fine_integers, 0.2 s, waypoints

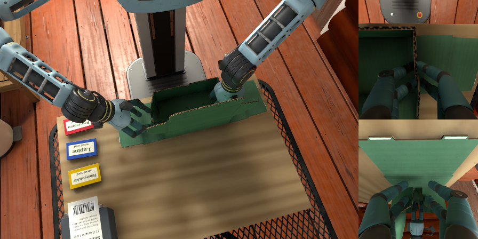R 420 -156 784, -1 64 -77, -100 -2 0, 38, tips 19 -27 131, 19 27 131, -19 23 135, -19 -29 134. L 419 106 767, -5 1 -100, 0 100 1, 0, tips 19 3 131, 19 -10 130, -19 -7 128, -19 7 128. Base. Camera 773 -133 1560, -39 10 -92, 24 97 0
41997,-15574,78450,-18411,18019,6601,3775,1856,-2685,13100,1857,2709,13129,-1857,2280,13471,-1857,-2879,13434,41893,10615,76671,67,-30959,-184,0,1861,345,13084,1857,-1017,12989,-1857,-714,12788,-1857,679,12790,0,0,0

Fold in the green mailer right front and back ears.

41989,-13064,78401,-18391,18023,6677,3752,1856,-2697,13099,1857,2740,13123,-1957,2257,13458,-1957,-2730,13416,41871,10453,75628,144,-31000,-60,0,2035,-726,12693,1857,653,12150,-1857,459,12220,-1857,-515,12193,-15,-19,-2
